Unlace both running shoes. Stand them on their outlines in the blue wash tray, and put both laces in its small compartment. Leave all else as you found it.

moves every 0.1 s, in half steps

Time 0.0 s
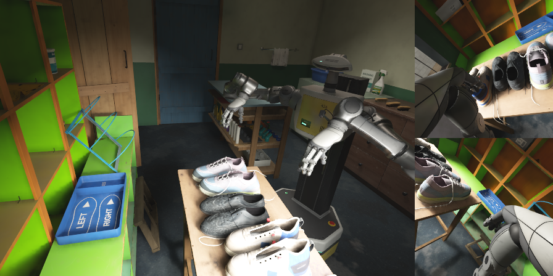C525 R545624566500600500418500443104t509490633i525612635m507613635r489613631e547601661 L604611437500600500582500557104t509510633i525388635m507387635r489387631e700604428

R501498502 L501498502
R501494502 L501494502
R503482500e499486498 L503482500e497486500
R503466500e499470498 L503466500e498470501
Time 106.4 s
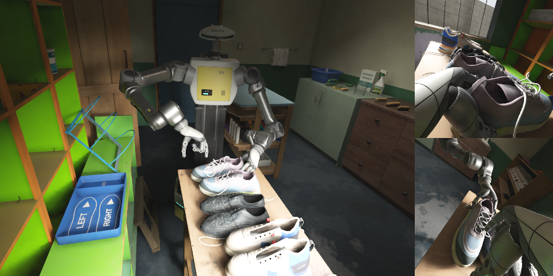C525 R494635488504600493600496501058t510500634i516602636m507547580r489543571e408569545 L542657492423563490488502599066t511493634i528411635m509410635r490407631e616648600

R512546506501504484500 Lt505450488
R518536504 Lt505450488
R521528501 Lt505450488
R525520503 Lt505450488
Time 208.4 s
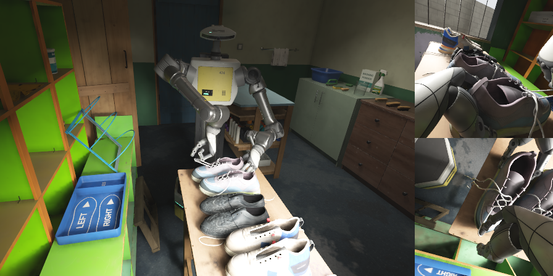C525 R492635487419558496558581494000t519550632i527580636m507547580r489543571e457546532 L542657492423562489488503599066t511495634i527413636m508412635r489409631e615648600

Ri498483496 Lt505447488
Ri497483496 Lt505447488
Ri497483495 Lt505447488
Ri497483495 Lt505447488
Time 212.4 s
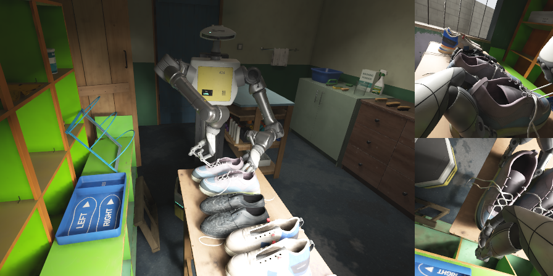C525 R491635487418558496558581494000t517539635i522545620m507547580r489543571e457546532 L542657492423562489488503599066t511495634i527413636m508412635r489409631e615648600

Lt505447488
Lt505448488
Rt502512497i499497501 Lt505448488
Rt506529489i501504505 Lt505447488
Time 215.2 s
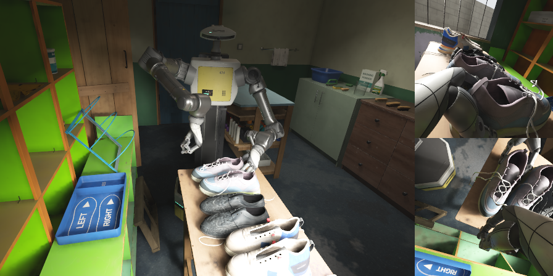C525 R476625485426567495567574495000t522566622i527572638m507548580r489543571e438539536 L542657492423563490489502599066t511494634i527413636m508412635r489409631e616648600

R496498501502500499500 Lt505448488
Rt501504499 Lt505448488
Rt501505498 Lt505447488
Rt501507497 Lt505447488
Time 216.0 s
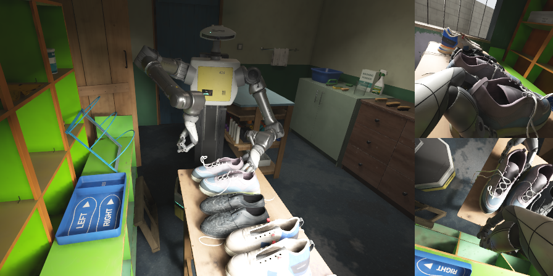C525 R471623484429570495570571496000t522568622i527574638m507547580r489543571e432538538 L542657492423562490489502599066t511495634i527413636m508412635r489409631e616648600

R420468489498498481500 Lt505448488
R409462490497494477500 Lt505447488
R405460495496490472500 Lt505447488
R413464499495486474500 Lt505447488
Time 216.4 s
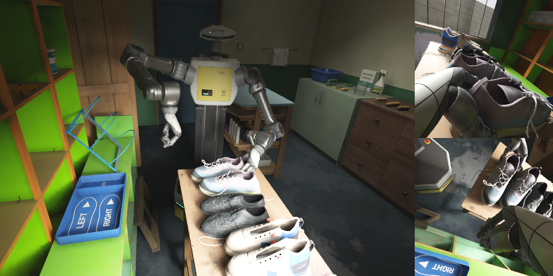C525 R454616482441580490581559498000t523569622i527574638m507547580r489543571e412537547 L542657492423563490489502599066t511495634i527413636m508412635r489409631e616648600

R428472503494486476500 Lt505448488
R451480502495490481500t502507494 Lt505448488
R467486503497494487500 Lt505448488
R486492501t502508493 Lt505448488
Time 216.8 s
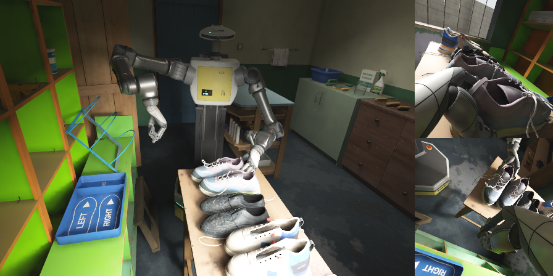C525 R442612482455587483589546502000t523569622i527574638m507547580r489543571e398539555 L542657492423563490489503599066t511495634i527413636m508412635r489409631e616648600

Rt502509493 Lt505448488
Lt505448488
Rt502509494 Lt505447488
R501498502t502507495 Lt505447488
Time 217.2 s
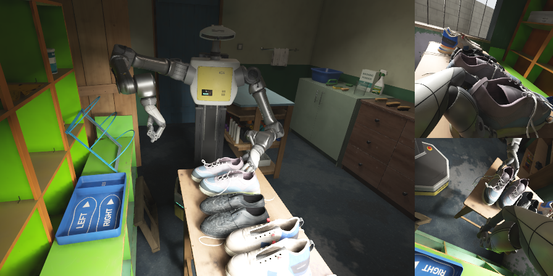C525 R442612482455588483589546503000t523568622i527574638m507547580r489543571e398539556 L542657492423563490489502599066t511495634i527413636m508412635r489409631e616648600

Rt502506496 Lt505447488
Rt501505497 Lt505448488
R504498502 Lt505448488
Lt505448488
Rt501506497 Lt505447488
Lt505447488
Rt500500501i497489497 Lt505447488
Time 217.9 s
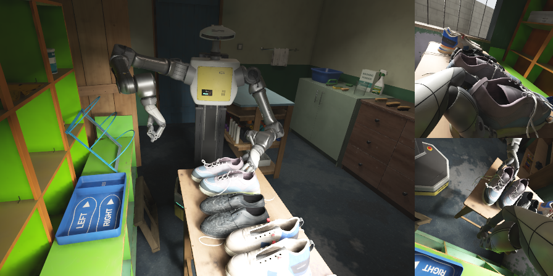C525 R442612482455588483589546503000t522568623i527574638m507547580r489543571e398539556 L542657492423563490489502599066t511495634i527413636m508412635r489409631e616648600

R511502504499498496500t493466511i490498498 Lt505448488
R524508512499496488500 Lt505448488
R538514519497494480500t494471508 Lt505447488
R550518525495492474500t498487502i497501499 Lt505447488
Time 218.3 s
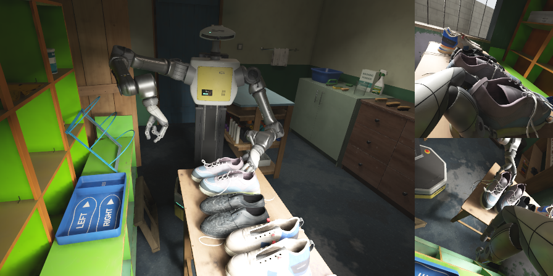C525 R447613484462591481592539505006t516536633i518571636m507547580r489543571e396541557 L542657492423563490489502599066t511495634i527413636m508412635r489409631e616648600

R556522530495492468500 Lt505447488
R560524532495490464500t499496501 L502516503t505448488
R563526532495490464500 Lt505448488
R566530532493490465500 Lt505447488
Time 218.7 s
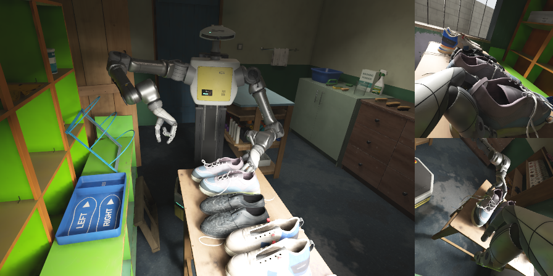C525 R459619490486596476598517510013t515530634i516571635m507547580r489543571e390548560 L542657492423563490489502599066t511495634i527413636m508412635r489409631e616648600

R570532532494492469500 Lt505447488
R571534529496494475500e499536496 Lt505447488
R567532524498496484500e509528485 Lt505448488
R560530519 Lt505448488e495502504
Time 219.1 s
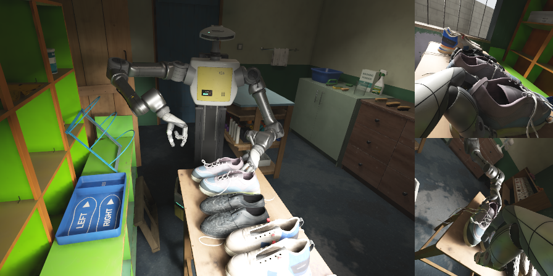C525 R474625496503596473599501514013t515530635i516571635m507547580r489543571e389556560 L542657492423563490489502599066t511495634i527413636m508412635r489409631e616648600

R554526517 Lt505447488
R551528516 Lt505447488
R548524513 Lt505448488
R548528513 Lt505447488
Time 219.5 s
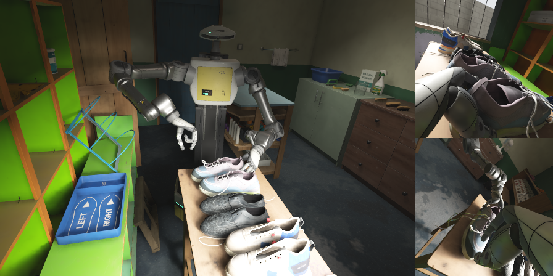C525 R484631499504596473599500514013t515530635i516571635m507547580r489543571e393559555 L542657492423563490489502599066t511495634i527413636m508412635r489409631e615648600

R548528513 Lt505447488
R548528513 Lt505447488
R550528512 Lt505447488
R547528512 Lt505447488
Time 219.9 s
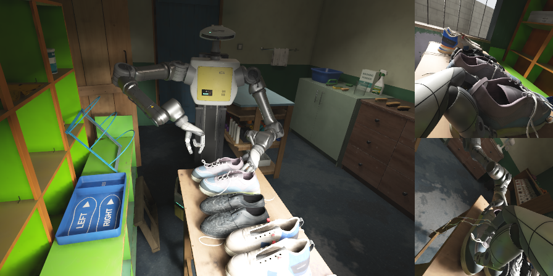C525 R494637501504596473599500514013t515530635i516571635m507547580r489543571e400561550 L542657492423563490489502599066t511495634i527413636m508412635r489409631e615648600

R544524511 Lt505447488
R537520509 Lt505447488
R525514506 Lt505447488
Lt505447488
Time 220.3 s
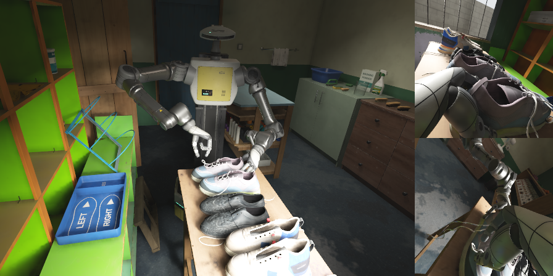C525 R502642503504596473599500514013t515530635i516571635m507547580r489543571e405562546 L542657492423563490489502599066t511495634i527413636m508412635r489409631e615648600

Lt505447488
Lt505447488
Lt505447488
R503506500 Lt505447488
R502516499 Lt505447488
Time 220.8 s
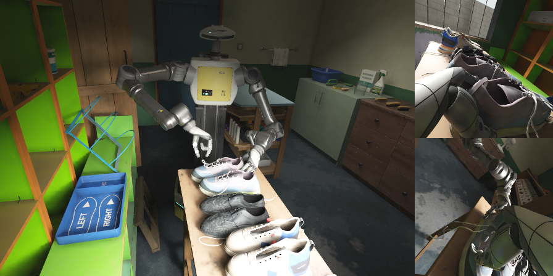C525 R502642503504596472599500514013t515530635i516571635m507547580r489543571e405562546 L542657492423563490489502599066t511495634i527413636m508412635r489409631e615648600

R503522498 Lt505448488
R502524496 Lt505447488
R502524496 Lt505447488
R502524496 Lt505447488
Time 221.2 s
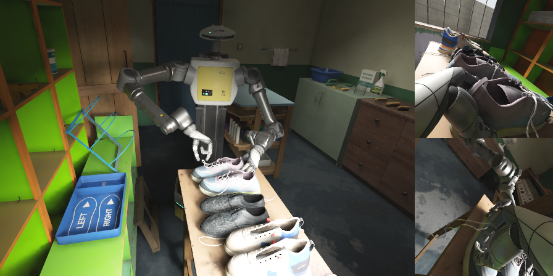C525 R502648502504596473599500514013t515530635i516571635m507547580r489543571e406566546 L542657492423563490489502599066t511495634i527413636m508412635r489409631e615648600

R503516498 Lt505447488
Lt505447488
Lt505447488
Lt505447488
Rt500502500 Lt505447488
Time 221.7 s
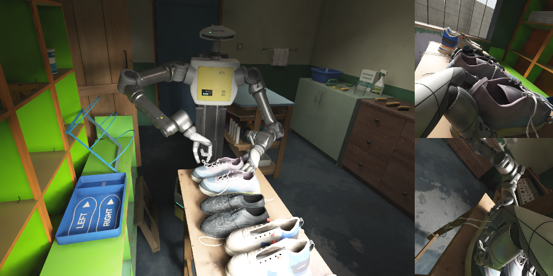C525 R502650502504596472599500514013t515530635i516571635m507547580r489543571e407567545 L542657492423563490489502599066t511495634i527413636m508412635r489409631e615648600

Rt501506500i500497500 Lt505447488
Rt501506500i500496500 Lt505447488
Rt501506500i500496500 Lt505447488
Rt501505500i500495500 Lt505447488
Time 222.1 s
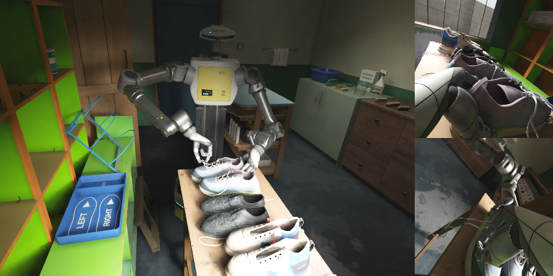C525 R502650502504596472599500514004t516537635i516567635m507547580r489543571e407567545 L542657492423563490489502599066t511495634i527413636m508412635r489409631e615648600

Rt501505500i501496500 Lt505447488
Rt501505500i501495500 Lt505447488
Rt501505500i501495500 Lt505447488
Rt501505500 Lt505447488
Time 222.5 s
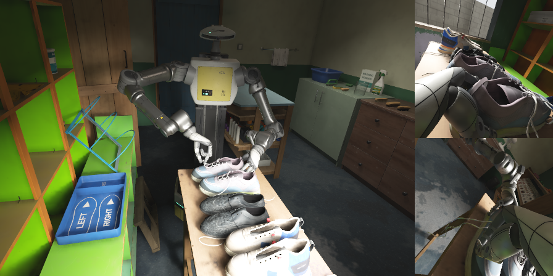C525 R502650502504596472599500514000t517542635i518562636m507547580r489543571e407567545 L542657492423563490489502599066t511495634i527413636m508412635r489409631e615648600

Rt501505500i500495500 Lt505447488
Rt501505500i500495500 Lt505447488
Rt501506500i500494500 Lt505447488
Ri501493499 Lt505447488
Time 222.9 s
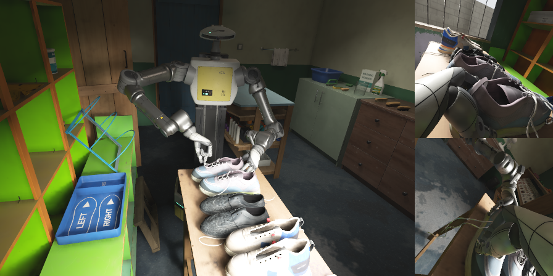C525 R502650502504596472599500514000t517544636i517559637m507547580r489543571e407567545 L542657492423563490489502599066t511495634i527413636m508412635r489409631e615648600

Ri501492498 Lt505447488
Rt502516495i503485495m500500499r500501499 Lt505447488
Rt504532486i506470486m500500497r500500497 Lt505447488
Rt506545475i509458475m500500496 Lt505447488
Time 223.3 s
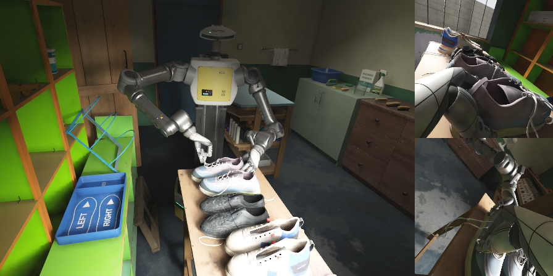C525 R502650502504596472599500514000t518548635i518556636m507547578r489543570e407567545 L542657492423563490489502599066t511495634i527413636m508412635r489409631e615648600

Rt506545474i509457473r500500497 Lt505447488
Rt506544474m500500497r500500497 Lt505447488
Rt506544474m500500497r500500497 Lt505447488
Rt506544474m500500497r500500497 Lt505447488
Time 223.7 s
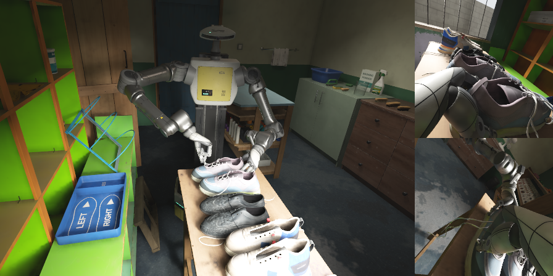C525 R502650502504596472599500514000t518548635i518557636m507547574r489543566e407567545 L542657492423563490489502599066t511495634i527413636m508412635r489409631e615648600

Rt506544474m500500497r500501497 Lt505447488
Rt506544474m500500497r500501497 Lt505447488
Rt506544474m500500497r500501497 Lt505447488
Rt506544474m500500497 Lt505447488
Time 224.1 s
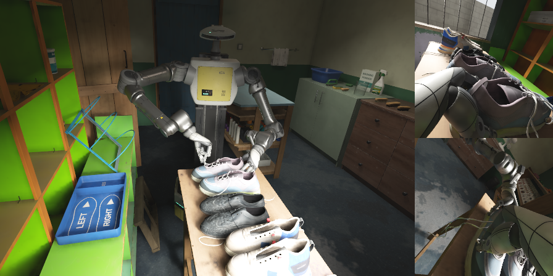C525 R502650502504596472599500514000t518548635i518557636m507547570r489544562e407567545 L542657492423563490489502599066t511495634i527413636m508412635r489409631e615648600

R500498500t506544474m500501497r500501498 Lt505447488
R495492496503500500500t506544474 Lt505447488
R487482493507498499500t506544474m500501499r500502499 Lt505447488
R481474489509498498500t506544474 Lt505447488
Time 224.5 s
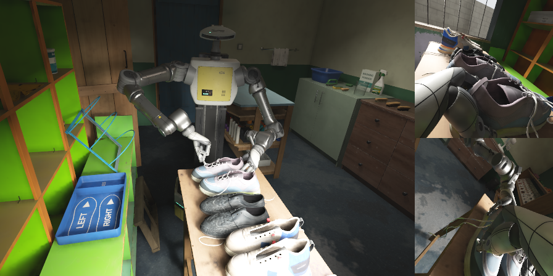C525 R500647501505597476599499515000t518548635i518557636m507548568r489546560e406568546 L542657492423563490489502599066t511495634i527413636m508412635r489409631e615648600

R479472489510500497500t506544474 Lt505447488
R479472486508500497500t506544474 Lt505447488
R476474486508498497500t506544474 Lt505447488
R476472486504498495500t506544474 Lt505447488
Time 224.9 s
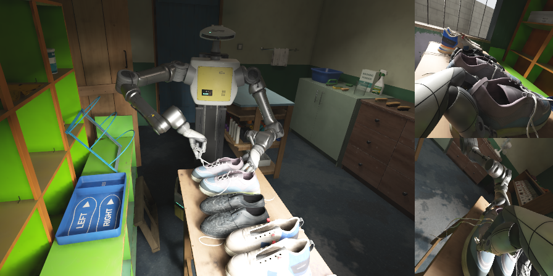C525 R496642498507598481599496516000t518549635i518558636m507548568r489547560e403568548 L542657492423563490489502599066t511495634i527413636m508412635r489409631e615648600

R475472484502500493500t506543474 Lt505447488
R475472484501500494500t506542475 Lt505447488
R472474484501498494500t506542475 Lt505447488
R471474485499498496500t506542475 Lt505447488
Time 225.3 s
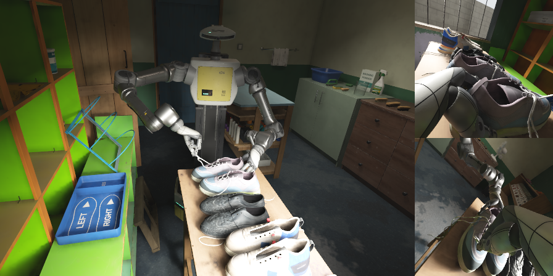C525 R490636494512598482598491517000t518550635i517559637m507548568r489547560e399569550 L542657492423563490489502599066t511495634i527413636m508412635r489409631e615648600

R471472485499500496500t506542475 Lt505447488
R471472485499500496500t506542475 Lt505447488
R469472486t506542475 Lt505447488
R467474487500500497500t506542475 Lt505447488
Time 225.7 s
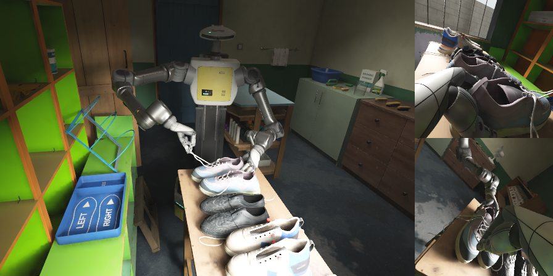C525 R484631491515597481598488517000t518550635i517559637m507548568r489547560e396568553 L542657492423563490489502599066t511495634i527413636m508412635r489409631e615648600

R469472489t506542475 Lt505447488
R467474490t506542475 Lt505447488
R469476489502500499500t506542475 Lt505447488
R479482493t506542475 Lt505447488
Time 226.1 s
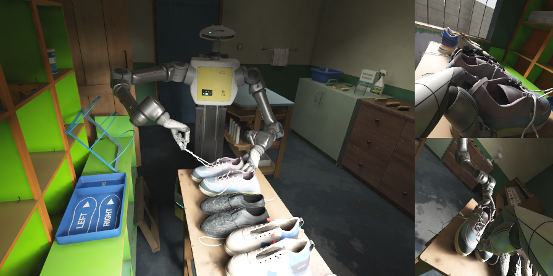C525 R478626489516597482598487517000t518550634i517559637m507548568r489547560e393567555 L542657492423563490489502599066t511495634i527413636m508412635r489409631e615648600

R492492496500500500500t506542475 Lt505448488
Rt506542475 Lt505447488
Rt506542475 Lt505447488
R501498502t506542475 Lt505447488
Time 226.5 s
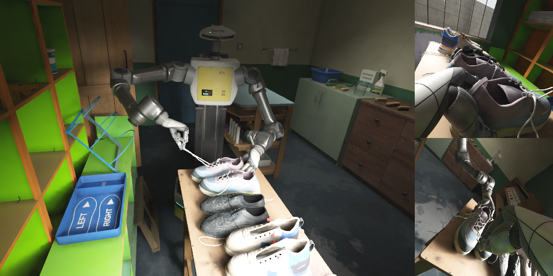C525 R477626489516597482598487517000t518550635i517559637m507548568r489547560e393566555 L542657492423563490489502599066t511495634i527413636m508412635r489409631e615648600

R496494501500500503500t506542475 Lt505447488
R486488498499502506500t506542475 Lt505447488
R478482494497504510500t506542475 Lt505447488
R474478492499504511500t506542475 Lt505447488
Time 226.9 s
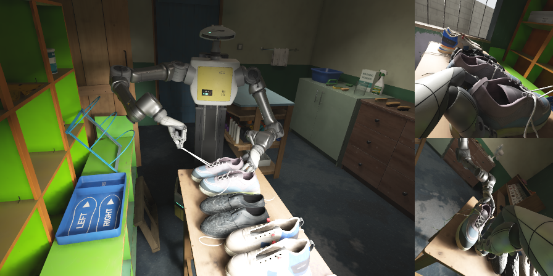C525 R474624488511597481598492516000t519551634i517560637m507548568r489547560e392564556 L542657492423563490489502599066t511495634i527413636m508412635r489409631e615648600

R472476494499502511500t506542475 Lt505447488
R471476495497502512500t505541475 Lt505447488
R468476495497504512500t505540476 Lt505447488
R465474494499504511500t505537477i511449470 Lt505447488
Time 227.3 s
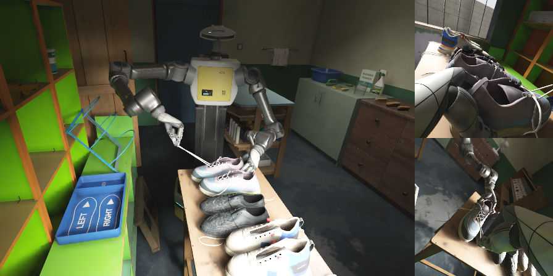C525 R469620486503598479599500514000t520559632i516567638m507549568r489547560e392559557 L542657492423562490489502599066t511495634i527413636m508412635r489409631e615648600

R464472495499502508500t504533479 Lt505447488
R465472497499500506500t504532479 Lt505447488
R463472498499498506500t504531480 Lt505447488
R463474501t504532480 Lt505447488
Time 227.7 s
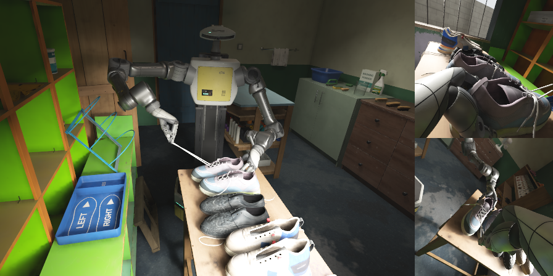C525 R462616486499598479599504514000t520560631i516569638m507549568r489547560e390555558 L542657492423562490489502599066t511495634i527413636m508412635r489409631e615648600

R462472500498496501500t504531480 Lt505447488
R459470499500494500500t503529480 Lt505447488
R457472500500494497500t503529481e493490508 Lt505447488
R461474502502494496500t503529481 Lt505447488
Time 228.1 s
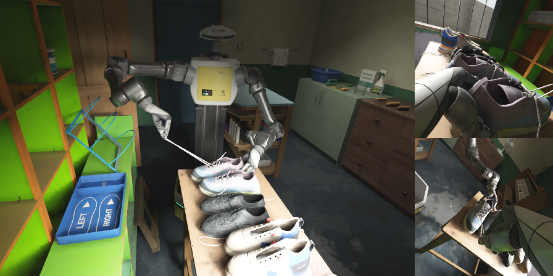C525 R454611486501598479598503518000t521561631i516569638m507549568r489547560e388553561 L542657492423563490489502599066t511495634i527413636m508412635r489409631e615648600

R464472505502492496500t503529481 Lt505447488
R465472507502492496500t503529481 Lt505447488
R467470510500490497500t503529481 Lt505447488
R468468515502488496500t503529481 Lt505447488
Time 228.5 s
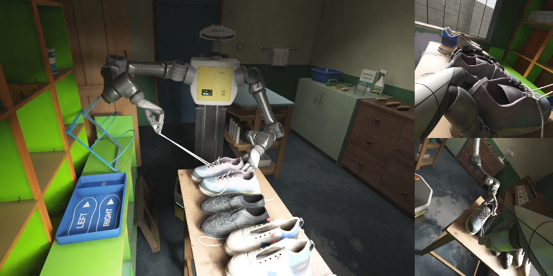C525 R448606487505598479597500524000t521561631i516569638m507549568r489547560e386552564 L542657492423563490489502599066t511495634i527413636m508412635r489409631e615648600

R473466521501486494500t503529481 Lt505447488
R480464526501484494500t503529481 Lt505447488
R485462532501482494500t503529481 Lt505447488
R490464536502482493500t503529481 Lt505447488
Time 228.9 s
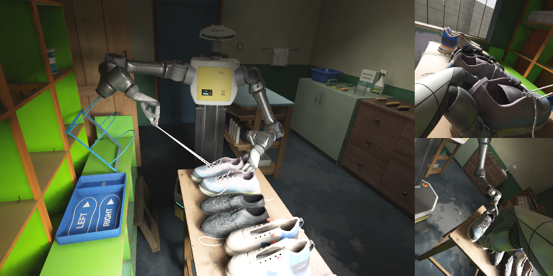C525 R444599493511597480594496535000t521561631i516568638m507549568r489547560e383551567 L542657492423563490489502599066t511495634i527413636m508412635r489409631e615648600

R497466538504482492500t503529481 Lt505447488
R500468538504480492500t503529481 Lt505448488
R501470537502480493500t503529481 Lt505447488
R501470537502480493500t503529481 Lt505447488
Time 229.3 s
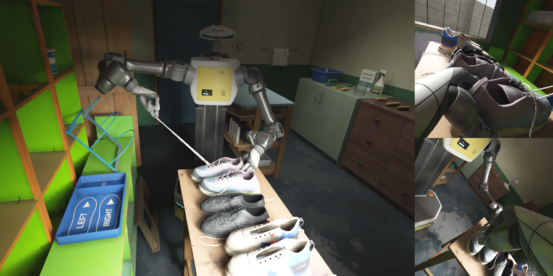C525 R444593500519597483588491547000t521561631i516568638m507549568r489547560e381549570 L542657492423563490489502599066t511495634i527413636m508412635r489409631e616648600

R500468536502482493500t503529481 Lt505447488
R499470534502484493500t503529481 Lt505447488
R498478524504488495500t503529481 Lt505447488
R500488513t503529481 Lt505447488
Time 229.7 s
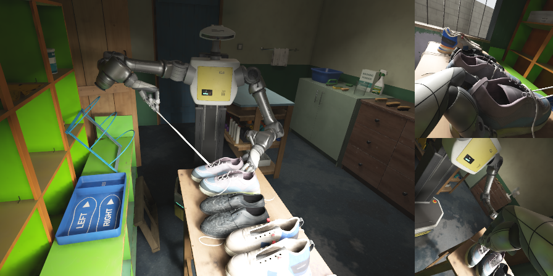C525 R443588506524596487582487555000t521561631i516568638m507549568r489547560e380548572 L542657492423563490489502599066t511495634i527413636m508412635r489409631e616648600

R501494504502498499500t503529481 Lt505448488
Rt503529481 Lt505447488
Rt503529481 Lt505447488
Rt503529481 Lt505447488
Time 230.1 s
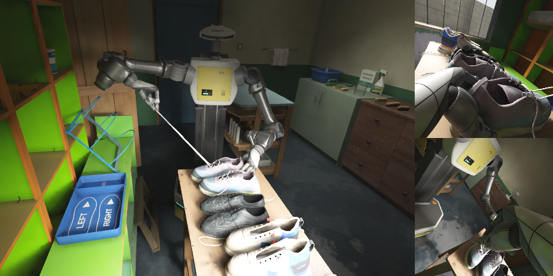C525 R443588506525596487582486555000t521561631i516568638m507549568r489547560e380548573 L542657492423563490489502599066t511495634i527413636m508412635r489409631e616648600

Rt503529481 Lt505447488
Rt503529481 Lt505447488
Rt503529481 Lt505447488
R505496504500498500500t503529481 Lt505447488
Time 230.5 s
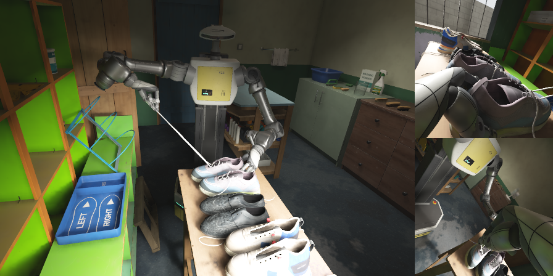C525 R443588506525596487582486555000t521561631i516568638m507549568r489547560e380548573 L542657492423563490489502599066t511495634i527413636m508412635r489409631e616648600

R508484514498494501500t503529481 Lt505447488
R513470523498490501500t503529481 Lt505447488
R513462530500488500500t503529481 Lt505447488
R513458533500488500500t503529481 Lt505447488
